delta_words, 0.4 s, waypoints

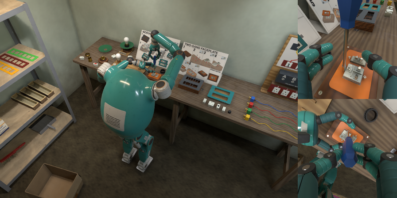R 47 1129 1548, 0 100 1, 99 0 17, 15, tips 0 -16 145, 12 17 146, -12 16 146. L 45 1257 1549, 94 33 -11, -12 1 -99, 50, tips 0 34 146, 12 -33 147, -12 -33 147. Base. Camera 2171, 0 73 68, 100 0 0

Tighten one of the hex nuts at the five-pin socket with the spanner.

R right 4 near 2 ccw 51 tipright 1 close 15t500512495i500489496m500492497 L right 0 close 1t500500500i500499500m500500499 B500500500
